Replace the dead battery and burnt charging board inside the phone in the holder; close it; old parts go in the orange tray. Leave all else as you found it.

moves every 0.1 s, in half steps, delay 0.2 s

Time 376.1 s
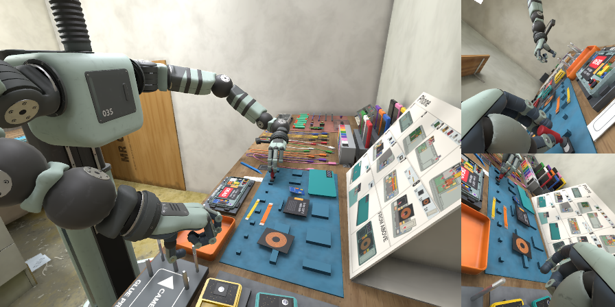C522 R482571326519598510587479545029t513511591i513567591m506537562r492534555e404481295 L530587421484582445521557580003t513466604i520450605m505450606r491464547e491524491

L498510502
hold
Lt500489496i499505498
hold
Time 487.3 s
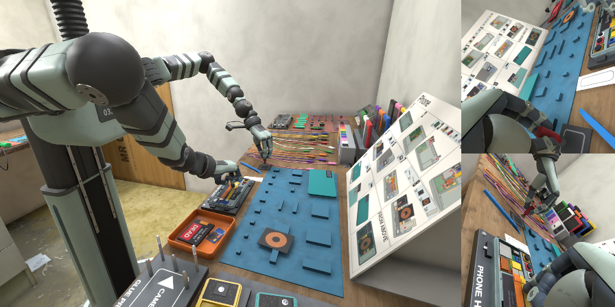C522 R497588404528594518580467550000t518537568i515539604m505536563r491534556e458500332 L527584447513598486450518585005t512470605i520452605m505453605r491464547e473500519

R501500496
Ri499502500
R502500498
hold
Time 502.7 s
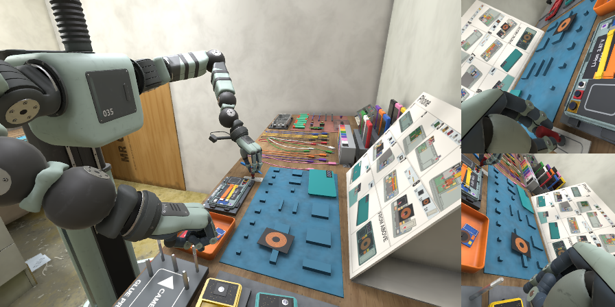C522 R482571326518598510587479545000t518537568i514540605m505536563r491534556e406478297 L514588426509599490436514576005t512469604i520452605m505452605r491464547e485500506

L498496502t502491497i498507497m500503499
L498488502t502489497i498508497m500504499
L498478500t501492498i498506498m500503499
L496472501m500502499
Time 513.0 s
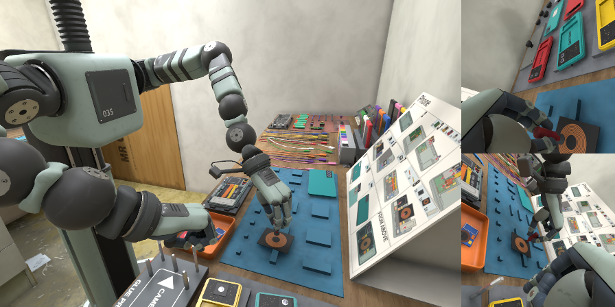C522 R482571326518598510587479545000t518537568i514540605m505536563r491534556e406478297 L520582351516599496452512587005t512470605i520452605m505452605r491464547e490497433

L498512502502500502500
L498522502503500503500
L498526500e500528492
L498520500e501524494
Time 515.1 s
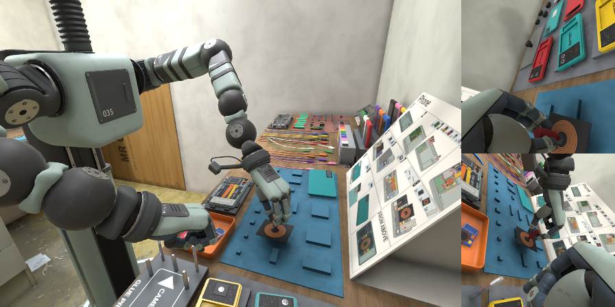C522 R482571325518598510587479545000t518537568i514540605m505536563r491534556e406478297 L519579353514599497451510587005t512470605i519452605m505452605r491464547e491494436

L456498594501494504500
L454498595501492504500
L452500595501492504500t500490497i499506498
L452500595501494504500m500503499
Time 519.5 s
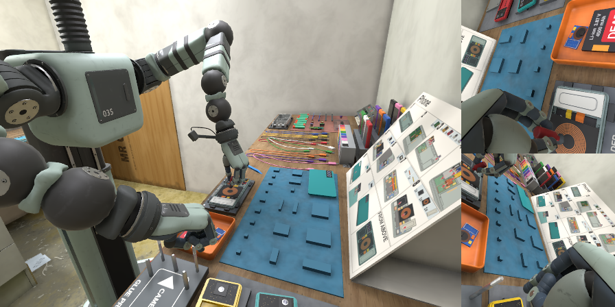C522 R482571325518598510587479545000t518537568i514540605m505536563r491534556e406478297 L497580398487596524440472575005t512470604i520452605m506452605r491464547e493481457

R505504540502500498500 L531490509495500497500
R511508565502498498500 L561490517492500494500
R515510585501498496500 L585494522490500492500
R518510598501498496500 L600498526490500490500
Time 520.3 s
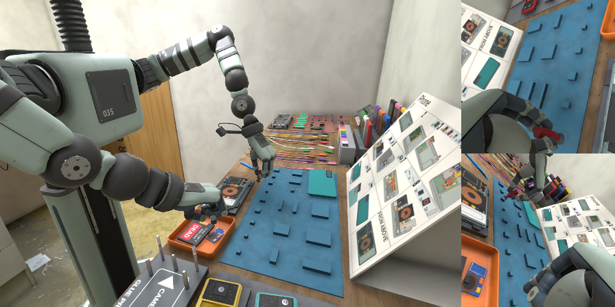C522 R487574351521597512585476546000t518537568i514540605m505536563r491534556e425481303 L523579404495599515438485577005t512470604i520452605m506452605r491464547e494485470

R518512605 L607496527487500489500
R517512603503498497500 L604496525487500489500
R517510603503498495500 L602498526487498489500t501489497i499506498m500504498
R517512603501496496500e565526567 L598500523487498489500t501488497i498507498m500505498
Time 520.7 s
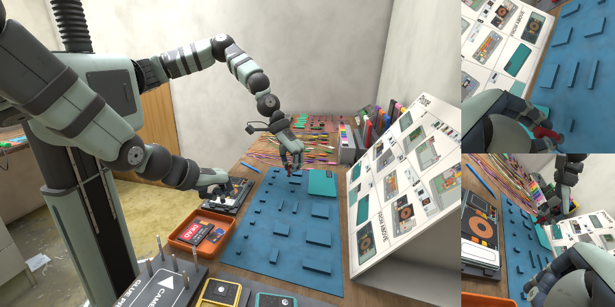C522 R491577374523596514584473547000t518537568i514540605m505536563r491534556e442485314 L546579409503600506438497578005t512470604i520452605m506452605r491464547e495492474

R517512603501496496500 L586504519489500488500t501488496
R517512603503498495500 L554514512i498507497m499505498
R517512601503498495500 L524520505497500497500
R515514591501498496500 L504514501t502490497i499506498m499504498
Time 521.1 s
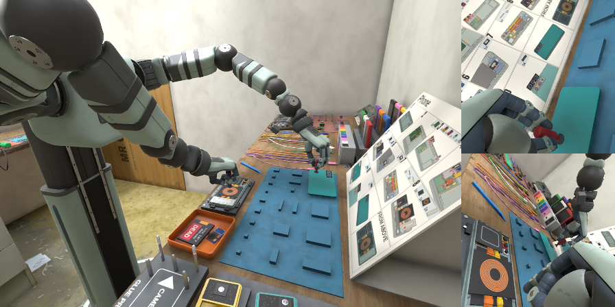C522 R495580396525595516582470549000t518537568i514540605m505536563r491534556e455490330 L567580414511599498437508578005t512469605i519452605m506452605r491464547e497500471

R512516577501498496500 Lt502492497i499505498
R504524544502498498500
R499530515
R497528497 Lt501491498m501503499
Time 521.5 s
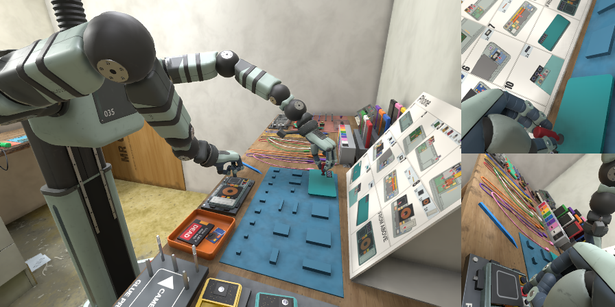C522 R499584414528595517580467550000t518537568i514540605m505536563r491534556e462496343 L568583414511599497438509578005t512470605i519452605m505453605r491464547e497502471

R499522496
R497522497
R497528497
R497528497
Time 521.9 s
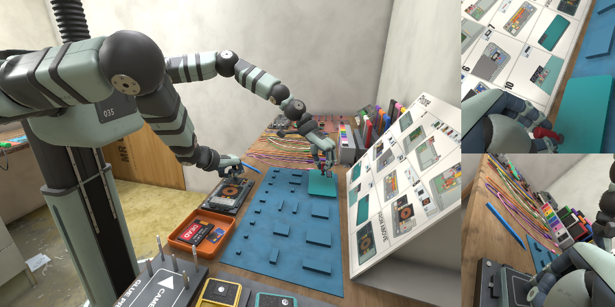C522 R499588415528594519580466549000t518537568i515539604m505536563r491534556e462499344 L568583414511599497437509577005t512470605i519452605m506452605r491464547e497502471

R497526497
R497516497e501508494
R497502497i500502501
R499490496i500501500
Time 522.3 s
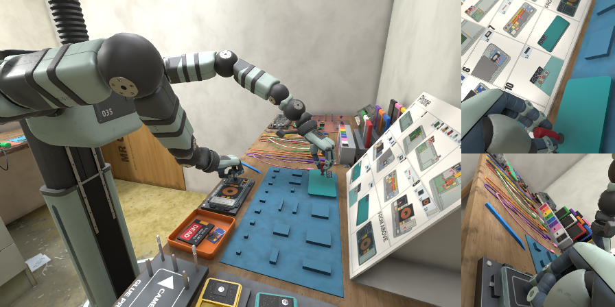C522 R499588415529594519580465549000t518537568i515540604m505536563r491534556e462499344 L568583414511599497437509577005t512470605i519452605m506452605r491464547e497502470

R499478496
R494470493
R490472484
R484482456i500501500
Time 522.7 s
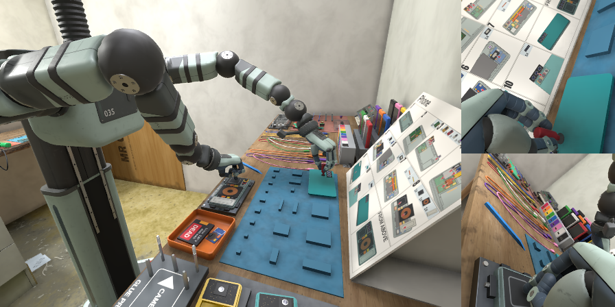C522 R499585414528594518580467550000t518537568i515539604m505536563r491534556e461496343 L569583414511599497437509577005t512470605i519452605m506452605r491464547e497502471

R480494433
R480508431i500501500e479504443
R485518444i500501500e483518453
R489524470i499502501
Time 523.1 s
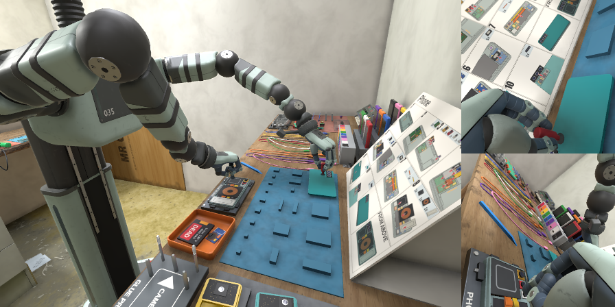C522 R496583405528594518580467550000t518537568i515538604m505536563r491534556e458493333 L568583414511599497437509577005t512470605i519452605m506452605r491464547e497502470

R496526491
R498524498i500501501
R498520500i500501501
R496522499i500502501
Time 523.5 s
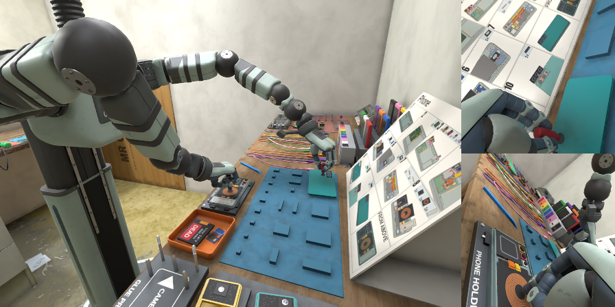C522 R495588399528594518580467550000t518537568i515539604m505536563r491534556e457498330 L568583414511599497437509577005t512470605i519452605m506452605r491464547e497502471

R496528499
R496530501
R496528501i499503501
R496516501
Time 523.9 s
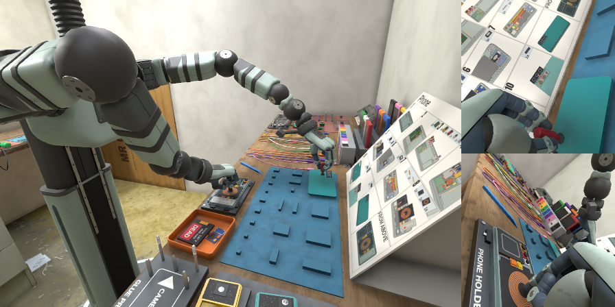C522 R495588399529594519580465549000t518537568i515539604m505536563r491534556e457499330 L568582414512599497437509577005t512470605i519452605m506452605r491464547e497502470

R498504500
R498490500i499503501
R498480500
R495472497i500501500
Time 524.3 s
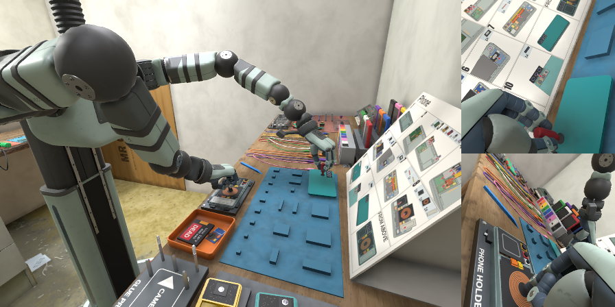C522 R495588399528594518580467550000t518537568i515540604m505536563r491534556e457497330 L568583414511599497437509577005t512470605i519452605m506452605r491464547e497502470

R491472486i500499500
R481482461i500498500 L496498499
R473496443 Lt500490497i500504499m499503499
R475510444e472514449
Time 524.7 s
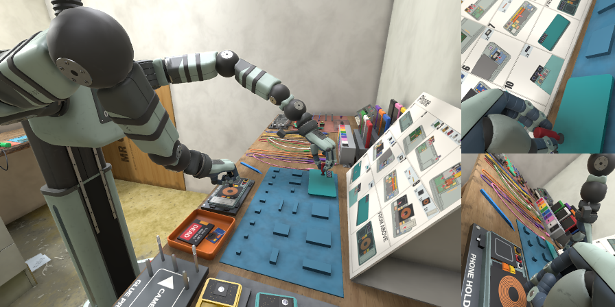C522 R494583397528594518580467550000t518537568i514542605m505536563r491534556e454492327 L568583414511599497437509577005t512470605i519452605m506452605r491464547e497502471

R480520459e481524461
R489526478e494526481
R494526493e503524495
R498522500e504524499
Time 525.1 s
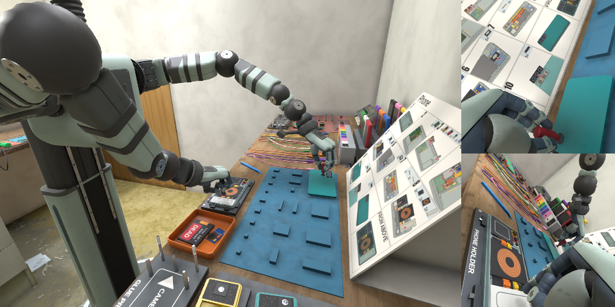C522 R489585387528594518580467550000t518537568i515539604m505536563r491534556e450496319 L568583414511599497437509577005t512469605i520451605m505452606r491464547e497502470

R498518502
R496524501
R496530501
hold
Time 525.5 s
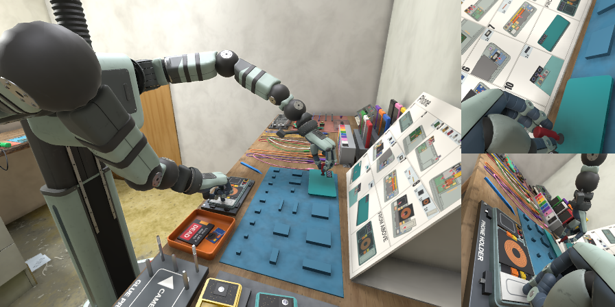C522 R490588386529594518580466549000t518537568i515538604m505536563r491534556e450499319 L568583414511599497437509577005t512469605i520451605m505452606r491464547e497502470

hold
R498516500
R496504501i499503501
R498490502i499504501
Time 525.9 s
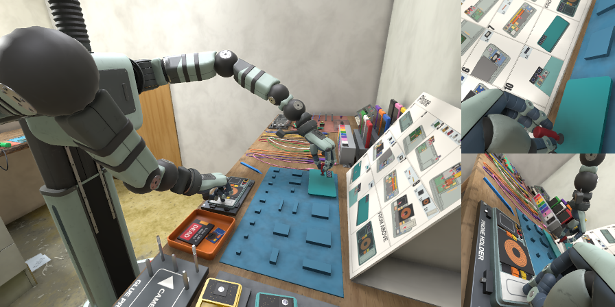C522 R490588386529594519580465549000t518537568i515538604m505536563r491534556e450499319 L568583414511599497437509577005t512469605i520451605m505452606r491464547e497502470

R498480502
R496480501
Ri500502501
Ri500501500
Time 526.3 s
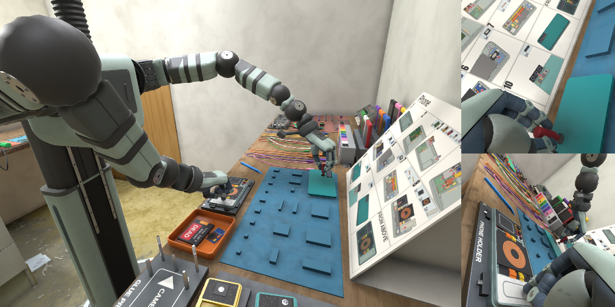C522 R490585387528594518580467550000t518537568i515539604m505536563r491534556e450495319 L568583414511599497437509577005t512469605i520451605m505452606r491464547e497502471

R500500500
Lt502492497i499505498m500504498
Ri500499500
L496498499
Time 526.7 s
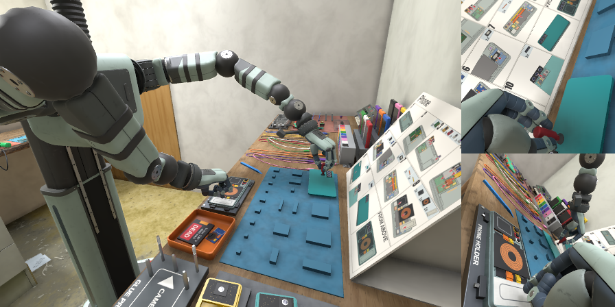C522 R489585386528594518580467550000t518537568i515540604m505536563r491534556e450495319 L568583414511599497437509577005t512469605i520451605m505452606r491464547e497502470

Ri500499500 L495498497
R498500502i500501500
hold
R498500500
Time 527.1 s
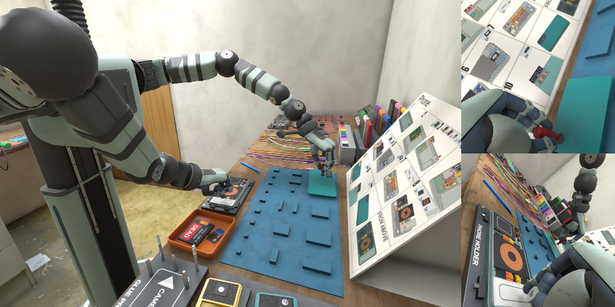C522 R489585386528594518580467550000t518537568i515539604m505536563r491534556e450495319 L568583414511599497438509578005t512470605i520452605m505452605r491464547e497502470

hold
R498492498i500501500 L494504499502496500500
R497478497 L491512498506490501500
R496468482i500501500 L489516498507490503500
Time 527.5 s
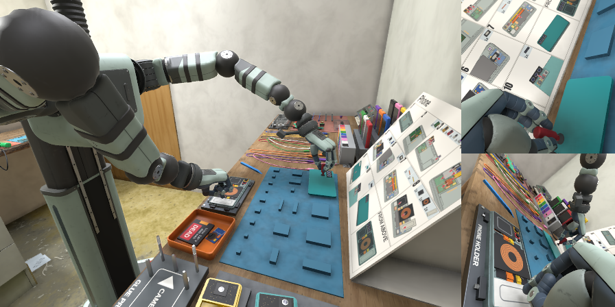C522 R489585387528594518580467550000t518537568i515538604m505536563r491534556e450495319 L568583414511599498437509577005t512470605i520452605m505452605r491464547e497502470

R493466461498502502500i499502501 L492516500
R489472435497502505500 L496514499
R487478417497504505500i500501501
R486484405497504505500i500501501 L498496500
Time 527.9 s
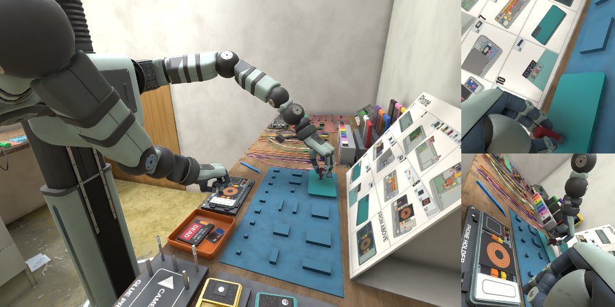C522 R489578379526595516581469549000t518537568i515539604m505536563r491534556e443487315 L567587413510599501433506574005t512470605i520452605m505452605r491464547e498503468

R488486402497504505500 L496492501t501490497i499505498
R488486404497504505500 L498486500t501491498
R486486405497504505500 L498482502
R486486405497504505500 L497480503
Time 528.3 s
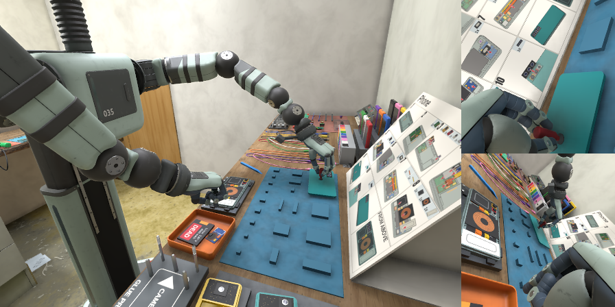C522 R486575358524596514584473548000t518537568i515539604m505536563r491534556e429480305 L567586413510599501433506574005t512470605i520452605m505452605r491464547e498502468

R486486405497504507500e437484475 L496480501t501491497
R489486406497504505500e445488482 L498482500
R488488412497504505500e456490487
R490490430497504505500
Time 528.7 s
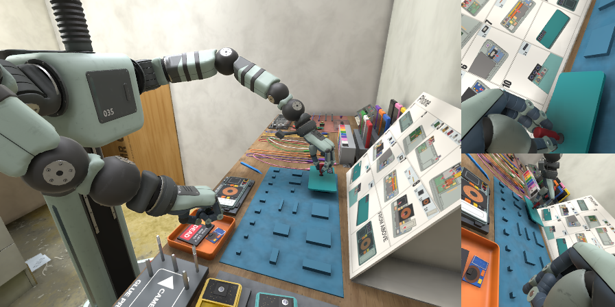C522 R484573338521597511586477546000t518537568i515539604m505536563r491534556e415477300 L567582413510599501433506574005t512470605i520452604m505452605r491464547e497500469

R493492450
R496494472
hold
hold
